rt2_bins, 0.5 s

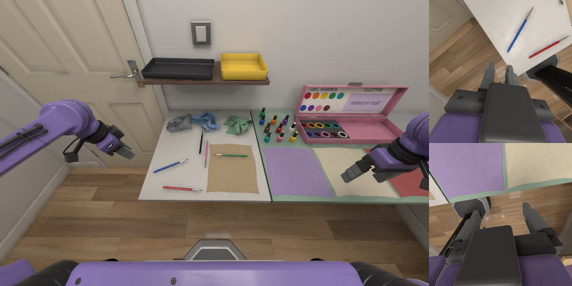R 334 -469 175, 0 0 -100, 0 -100 0, 94. L 443 320 160, 19 -18 -97, -71 -70 0, 26. Base. Head 0 50. Camera 127 0 589, 64 0 -77, 0 -100 0

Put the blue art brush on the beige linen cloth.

0 128 128 128 128 128 128 0 140 89 93 141 138 109 184 128 128 128 128 128
